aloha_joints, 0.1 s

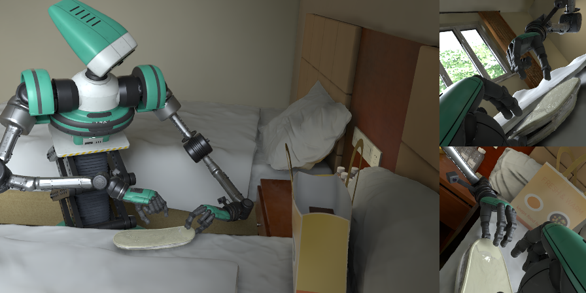R joints 56 36 -69 114 -150 31 -164, 484 90 86, 21 37 -91, 45 78 42, 34, tips 14 13 125, 15 80 125, 6 44 74, -10 41 66, -21 39 60. L joints 44 33 -22 51 133 -92 -113, 528 202 36, 7 -82 -57, -5 57 -82, 26, tips 15 -27 124, 24 -65 125, 6 -70 126, -10 -40 66, -21 -39 59. Torso joints 68. Camera 1709 -420 819, -81 49 -34, 50 86 5
[0.759, 0.583, -0.392, 0.898, 2.326, -1.598, -1.967, 0.27, 0.015, -0.027, 0.124, 0.024, -0.065, 0.125, 0.006, -0.070, 0.126, -0.010, -0.040, 0.066, -0.021, -0.039, 0.059, 0.980, 0.620, -1.200, 1.982, -2.627, 0.542, -2.866, 0.35, 0.014, 0.013, 0.125, 0.015, 0.080, 0.125, 0.006, 0.044, 0.074, -0.010, 0.041, 0.066, -0.021, 0.039, 0.060, 0.068]

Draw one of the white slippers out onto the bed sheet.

[0.758, 0.585, -0.391, 0.900, 2.326, -1.598, -1.967, 0.26, 0.015, -0.025, 0.124, 0.024, -0.060, 0.125, 0.006, -0.069, 0.126, -0.010, -0.040, 0.066, -0.021, -0.039, 0.059, 0.980, 0.620, -1.201, 1.981, -2.626, 0.542, -2.866, 0.36, 0.014, 0.013, 0.125, 0.015, 0.081, 0.126, 0.006, 0.044, 0.074, -0.010, 0.041, 0.066, -0.021, 0.039, 0.059, 0.068]
